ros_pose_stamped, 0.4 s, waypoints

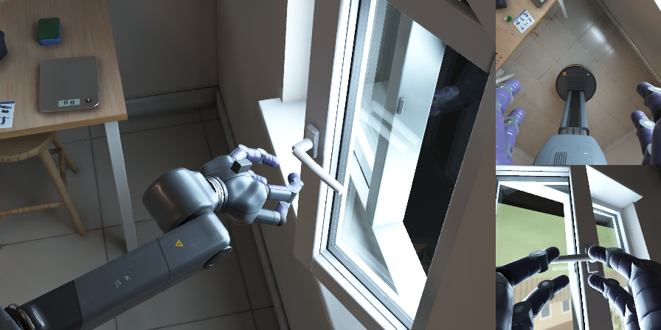R 500 -646 1362, 82 -14 -56, 23 97 9, 38, tips 22 -34 176, 22 23 176, -22 23 176, -22 -23 176. L 452 -22 1569, 0 0 -100, 0 -100 0, 151, tips 22 88 176, 22 -88 176, -22 -88 176, -22 88 176. Camera -279 -1078 2431, 55 35 -76, 53 -84 1
right_pose: {position: {x: 0.4995, y: -0.6455, z: 1.3625}, orientation: {x: 0.121, y: 0.874, z: -0.016, w: 0.470}}
right_gripper: {position: 0.0378}
right_thumb: {thumb_x: 0.0221, thumb_y: -0.0339, thumb_z: 0.1761}
right_index: {index_x: 0.0221, index_y: 0.0231, index_z: 0.1763}
right_middle: {middle_x: -0.0221, middle_y: 0.0231, middle_z: 0.1763}
right_ring: {ring_x: -0.0221, ring_y: -0.0231, ring_z: 0.1763}
left_pose: {position: {x: 0.4518, y: -0.0222, z: 1.5691}, orientation: {x: 1.000, y: 0.001, z: 0.000, w: 0.000}}
left_gripper: {position: 0.1513}
left_thumb: {thumb_x: 0.0221, thumb_y: 0.0876, thumb_z: 0.1759}
left_index: {index_x: 0.0221, index_y: -0.0877, index_z: 0.1758}
left_middle: {middle_x: -0.0221, middle_y: -0.0877, middle_z: 0.1758}
left_ring: {ring_x: -0.0221, ring_y: 0.0877, ring_z: 0.1758}

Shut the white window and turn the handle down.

right_pose: {position: {x: 0.5030, y: -0.6555, z: 1.3495}, orientation: {x: 0.133, y: 0.795, z: -0.066, w: 0.588}}
right_gripper: {position: 0.0119}
right_thumb: {thumb_x: 0.0221, thumb_y: -0.0181, thumb_z: 0.1731}
right_index: {index_x: 0.0221, index_y: 0.0053, index_z: 0.1712}
right_middle: {middle_x: -0.0221, middle_y: 0.0053, middle_z: 0.1712}
right_ring: {ring_x: -0.0221, ring_y: -0.0054, ring_z: 0.1712}
left_pose: {position: {x: 0.4523, y: -0.0228, z: 1.5689}, orientation: {x: 1.000, y: 0.001, z: 0.000, w: 0.000}}
